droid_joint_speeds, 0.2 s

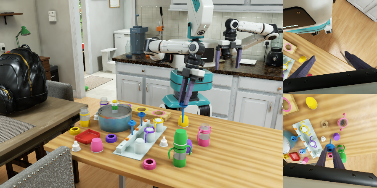R joints 112 27 -106 62 -85 97 -85, 604 -284 247, 10 -24 -97, 90 44 -1, 23. L joints 127 39 -84 122 -49 98 -92, 276 129 316, 0 0 -100, 0 100 0, 128. Torso joints 399. Base. Camera 1735 -760 715, -92 22 -33, 23 97 0

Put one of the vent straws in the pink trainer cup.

[-0.09, -0.64, 0.11, -0.33, 0.08, 0.08, 0.32, 0.89, 0.00, 0.00, 0.00, 0.00, 0.00, 0.00, 0.00, 0.00, 0.000, 0.000, 0.000, 0.00]
